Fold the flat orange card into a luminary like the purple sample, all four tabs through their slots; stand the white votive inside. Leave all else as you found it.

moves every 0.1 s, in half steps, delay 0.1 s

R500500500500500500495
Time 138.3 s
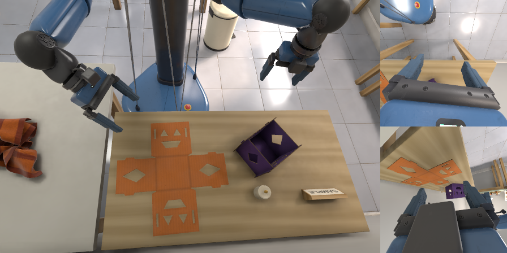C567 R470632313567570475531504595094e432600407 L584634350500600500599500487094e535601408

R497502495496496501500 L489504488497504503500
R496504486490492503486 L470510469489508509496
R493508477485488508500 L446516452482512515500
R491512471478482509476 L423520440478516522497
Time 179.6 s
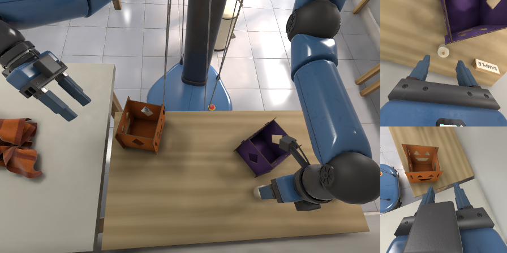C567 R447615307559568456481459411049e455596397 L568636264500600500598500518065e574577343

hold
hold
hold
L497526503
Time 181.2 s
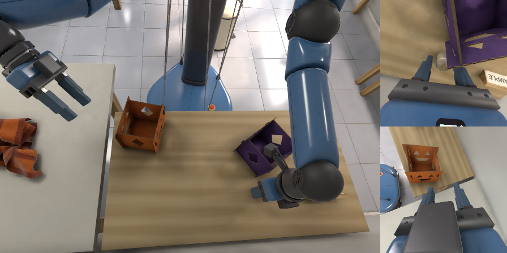C567 R447615307559568456481459411049e455596397 L567651265500600500598500518053e573577343

hold
L500498500500500500497
hold
L500500500500500500497
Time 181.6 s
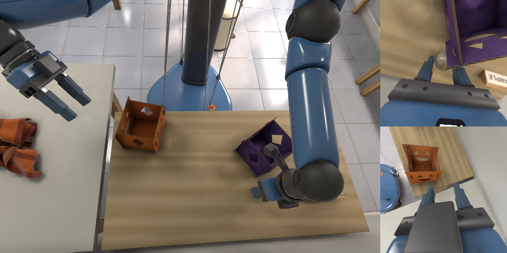C567 R447615307559568456481459411049e455596397 L567651265500600500598500518047e573577343

hold
L499500502500500500497
hold
L500500500500500500497
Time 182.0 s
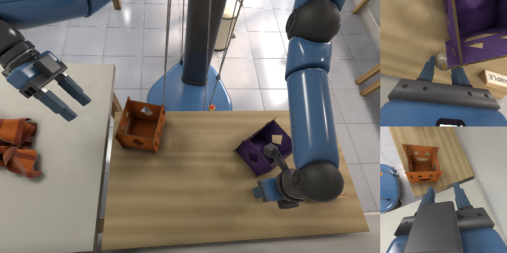C567 R447615307559568456481459411049e455596397 L567651265500600500598500518041e573577343

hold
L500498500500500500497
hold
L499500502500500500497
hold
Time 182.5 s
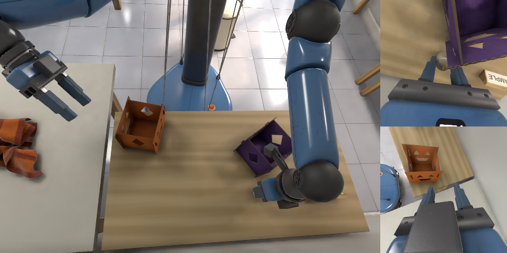C567 R447615307559568456481459411049e455596397 L567651265500600500598500518037e573577343

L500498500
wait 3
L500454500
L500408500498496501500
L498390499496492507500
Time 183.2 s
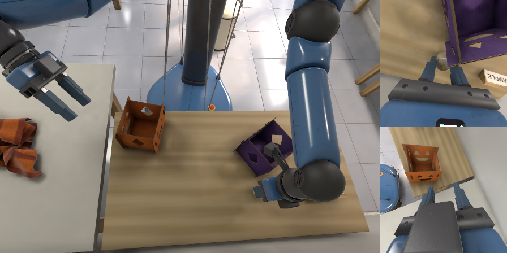C567 R447615307559568456481459411049e455596397 L567647265500600500598500518037e573577344

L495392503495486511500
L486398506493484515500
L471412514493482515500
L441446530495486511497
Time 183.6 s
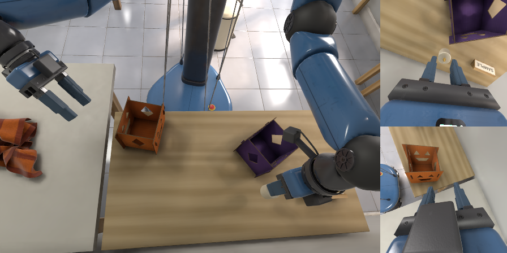C567 R447615307559568456481459411049e455596397 L565624265493600495596508527034e574580346

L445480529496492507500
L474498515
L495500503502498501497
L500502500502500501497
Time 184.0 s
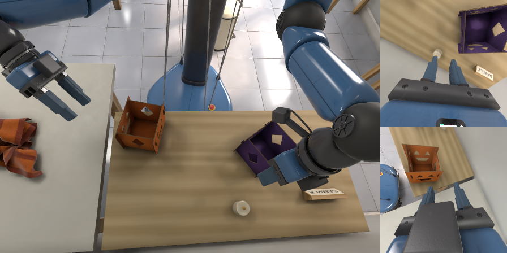C567 R446615307560567456481459411049e455596397 L556616270488599490593515533031e572583351

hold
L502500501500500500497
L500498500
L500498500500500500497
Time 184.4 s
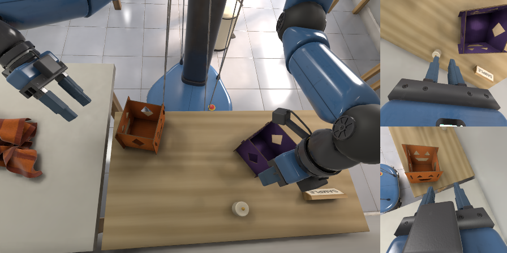C567 R447615307559568456481459411049e455596397 L556617269488599491593515533025e572583350

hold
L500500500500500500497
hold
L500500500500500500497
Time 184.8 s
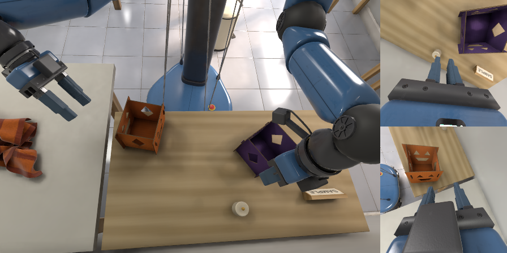C567 R446615307559568456481459411049e455596397 L556617269488599491593514533019e572583350

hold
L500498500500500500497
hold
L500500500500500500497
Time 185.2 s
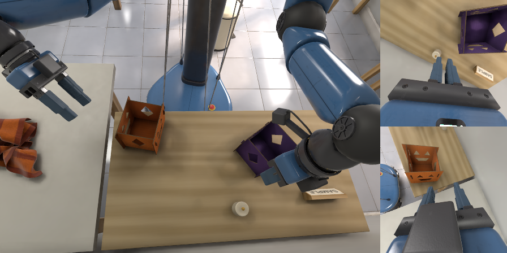C567 R447615307559568456481459411049e455596397 L556617269488599491593514533013e572582350

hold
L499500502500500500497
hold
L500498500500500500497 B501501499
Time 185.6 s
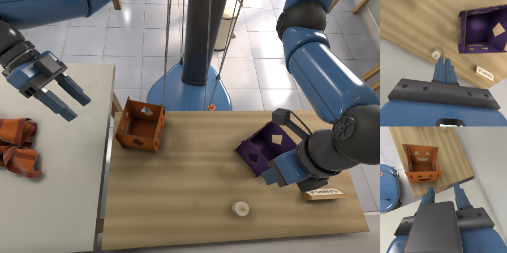C567 R447615307559568456481459411049e455596397 L556617269488599491593514533004e572583350

B506504494
B513510485
B520516477
B522518474
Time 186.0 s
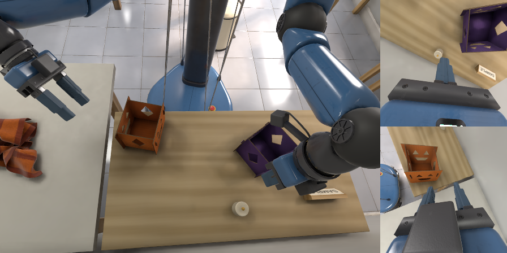C567 R445615307559567455479459411049e456596395 L554616267488599491594514531000e572582346

B520515478
B513509486
hold
hold
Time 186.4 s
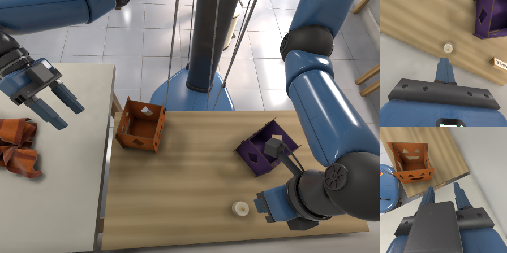C567 R443616301555568452474459412049e458596391 L549618254487599493596514525000e571582334

L497492512
hold
hold
hold
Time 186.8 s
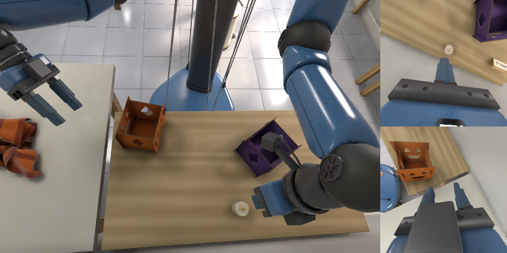C567 R441615304556567451473459413049e458596391 L547616257487599492596514525000e571583335

L501502496
hold
hold
hold
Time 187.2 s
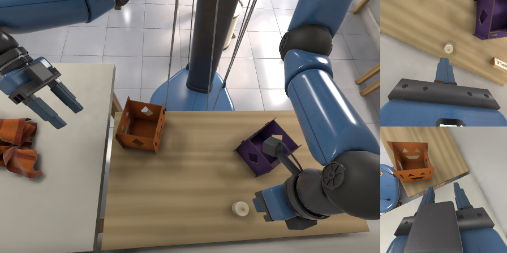C567 R442616302555568452473459413049e458596391 L548617255487599493596514525000e571583334

L502528498503502495540
L504560493504506491540
L504570491506508489540
L504566493506506489540
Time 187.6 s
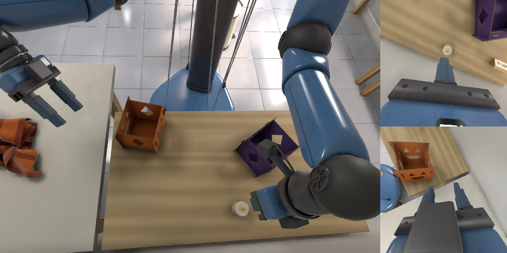C567 R442615303555568451473459413049e458596391 L548623255490599495597511524003e570582334

L503562495504506489540
L503558497504506489534
L500536498
L500514498500502498500
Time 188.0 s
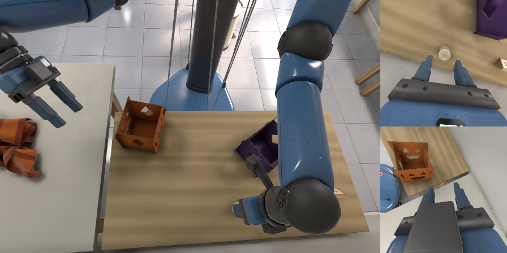C567 R442615302555568451473459413049e458596391 L549637253499600500598501519061e568580331

hold
hold
hold
hold
hold
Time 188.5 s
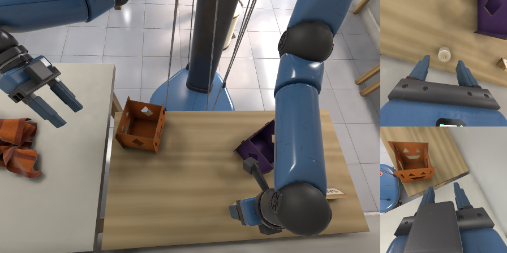C567 R442615302555568451473459413049e458596391 L549639253500600500598500518066e568579331

L502526502
L501552504500500500496
L501554504
L500540502
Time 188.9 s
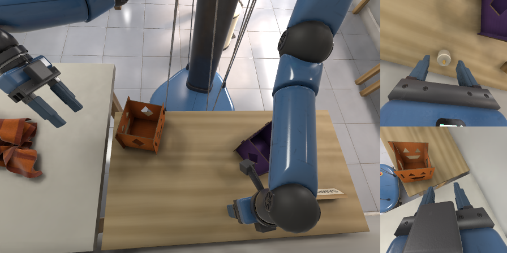C567 R442615302555568451473459413049e458596391 L549646254500600500598500518066e568579331

L500522500498500500496
hold
L500498502500500500496
hold
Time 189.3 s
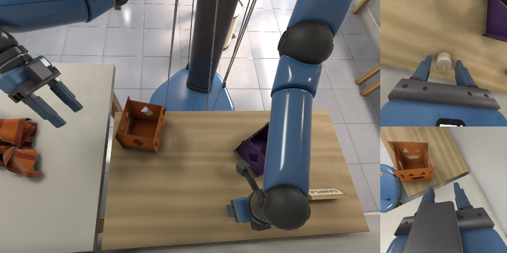C567 R442615302555568451473459413049e458596391 L549651254500600500598500518054e568579331

L500500500500500500496
hold
L500498500500500500496
hold
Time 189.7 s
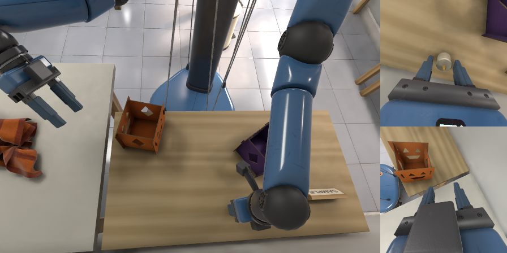C567 R442615302555568451473459413049e458596391 L549651254500600500598500518046e568579331

L500500500500500500496
hold
L500498500500500500496
hold
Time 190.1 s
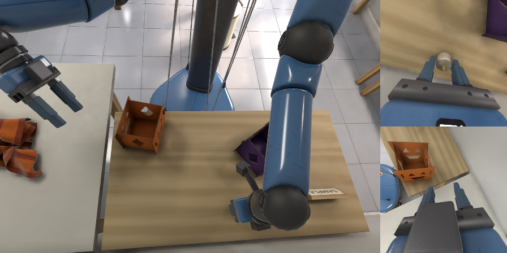C567 R442615302555568451473459413049e458596391 L549651254500600500598500518038e568579330

L502500502500500500496
hold
L500500500500500500496
L500500500
L500500500500500500505
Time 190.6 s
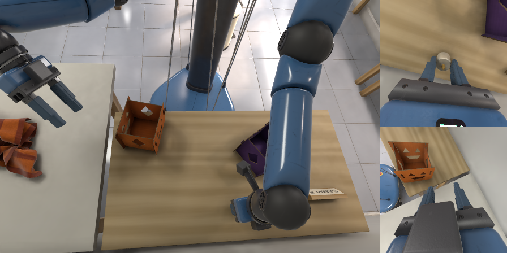C567 R442615302555568451473459413049e458596391 L549650254500600500598500518037e568579331

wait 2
L486458509496492507500
L471414520493484513500
L464396527493482515500
L461398530494482517500
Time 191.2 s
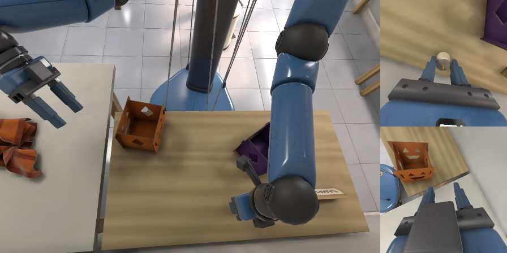C567 R442616302555568451473459413049e458596391 L546642256495600497597505524036e568583335

L453410537494480517500
L441424547495482515500
L429446556495484513500
L421466563496486511500
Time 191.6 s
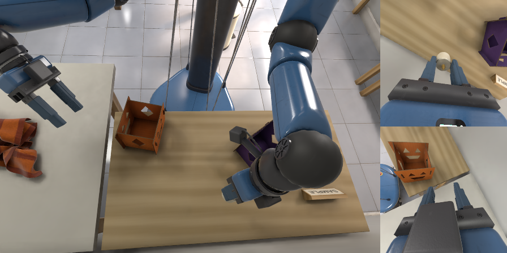C567 R442615302555568451473459413049e458596391 L536622264484598490591518536036e567587343

L418482568496488511500
L415494572498490510500
L415500572498492508500
L417500570496492507500
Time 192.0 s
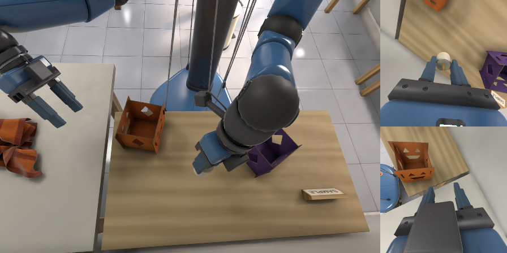C567 R442615302555568451473459413049e458596391 L518617278478596485586526544036e564592353

L418500568496492509500
L418500568498492510500
L417500570498492508500
L417500570496492507500
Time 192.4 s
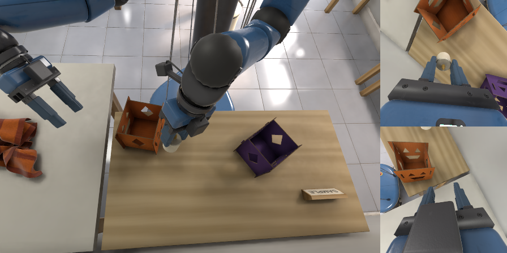C567 R442615302555568451473459413049e458596391 L499617293473594481581533549036e560594362

L418498568496492509500
L425498562498492508500
L455500539499494506500
L483500515
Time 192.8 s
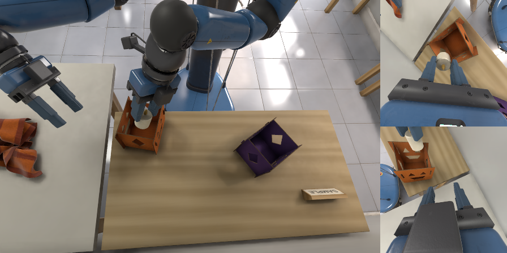C567 R442615302555568451473459413049e458596391 L481617308470592477576538553036e556595368

hold
hold
hold
hold
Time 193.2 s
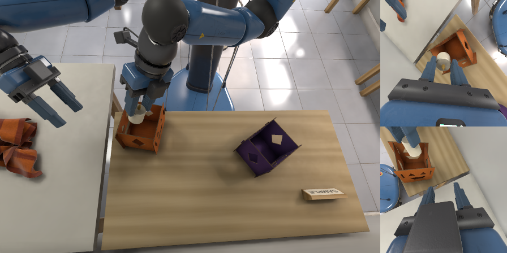C567 R442615302555568451473459413049e458596391 L479617310469592476575539554036e556595368

L500540498509500488500
L499582496518500475500
L495598493520500474500
L493598492520500476500
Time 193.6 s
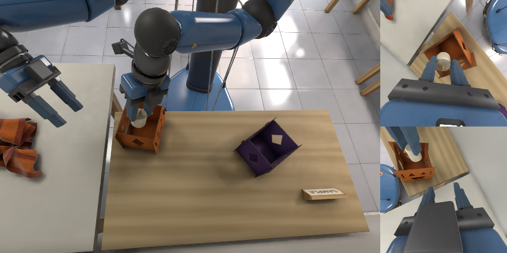C567 R442615303555568451473459413049e458596391 L479626309477596483578528556036e553593366

L498590498518500475500
L503574503517500477500
L507550506512500484500
L505526503506500491500
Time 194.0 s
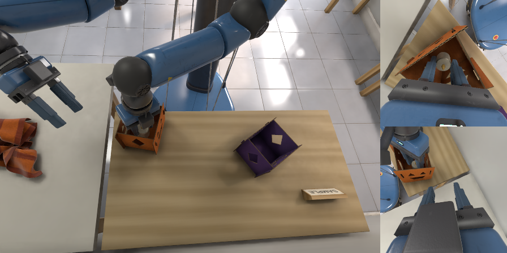C567 R442615302555568451473459413049e458596391 L478646308496600497581505558036e544587359

L502512502
hold
L502500500
hold
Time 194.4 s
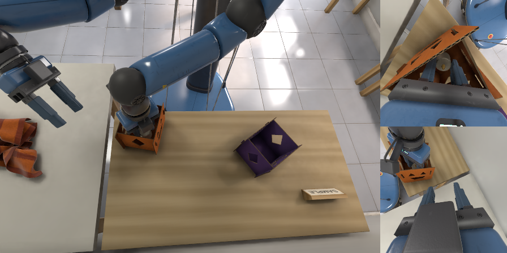C567 R442615302555568451473459413049e458596391 L479650309500600500581500558036e542586358

hold
L500500500
L500500500500500500513
hold
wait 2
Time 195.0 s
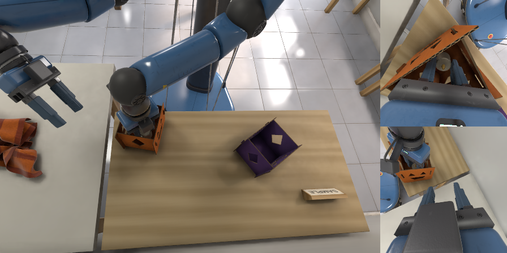C567 R442615302555568451473459413049e458596391 L479650309500600500581500558039e542586358

L500494500500500502500
L498462500494500509500
L495428497486500517500
L497412497483500523500
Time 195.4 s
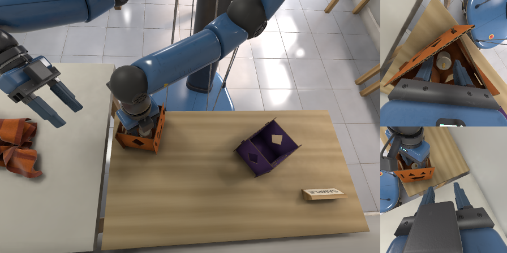C567 R442615302555568451473459413049e458596391 L479647309497600498581504558049e544587359

L503412503480500524503
L514418509480500524500
L524426513482500525511
L540438521482500525500
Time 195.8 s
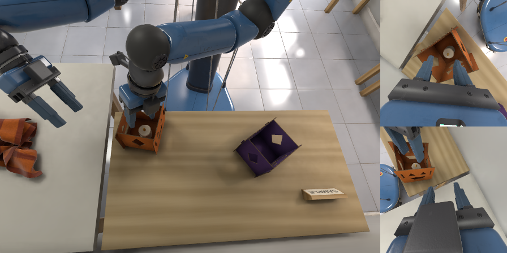C567 R442615302556568451473459413049e458596391 L480628309479596484578526556049e553593366

L557452529483500523521
L565458532483500521500
L559462531486500519500
L537476518491500512500
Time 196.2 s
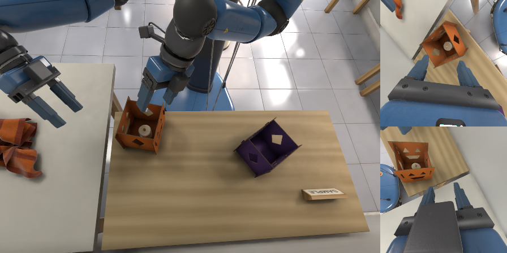C567 R442615302556567451473459413049e458596391 L491616315463588471572547551070e568599377

L515490505495500505500
hold
hold
hold
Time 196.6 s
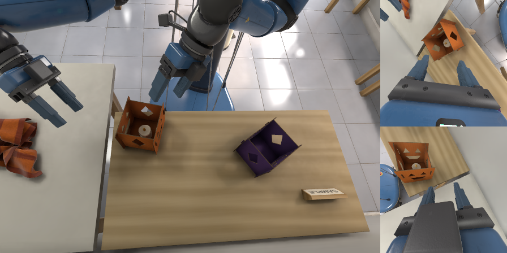C567 R442615302555568451473459413049e458596391 L496613318458585467569553549070e575600382

hold
hold
hold
hold
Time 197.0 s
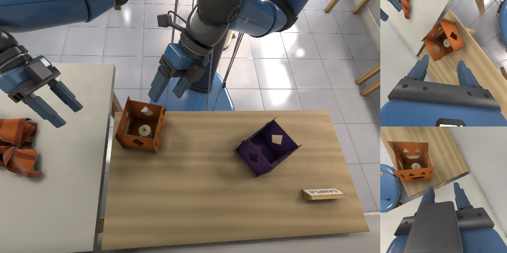C567 R442615302555568451473459413049e458596391 L496613318458585467569553549070e574600382

hold
hold
hold
hold
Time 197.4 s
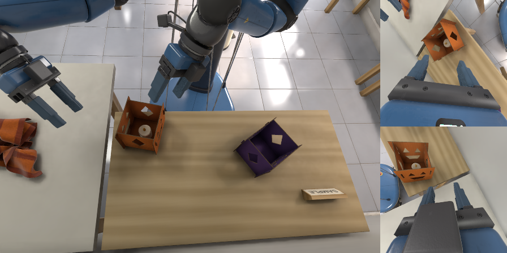C567 R442615302555568451473459413049e458596391 L496613317458585467569553549070e574600382

hold
hold
hold
hold
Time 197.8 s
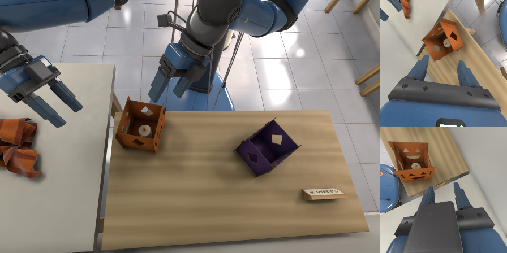C567 R442615302555568451473459413049e458596391 L496613317458585467569553549070e574600382

hold
hold
hold
hold
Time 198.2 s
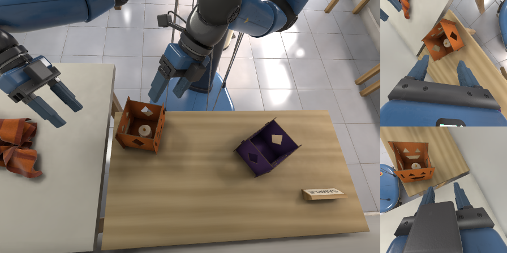C567 R442615302555568451473459413049e458596391 L496613317458585467569553549070e574600382

done
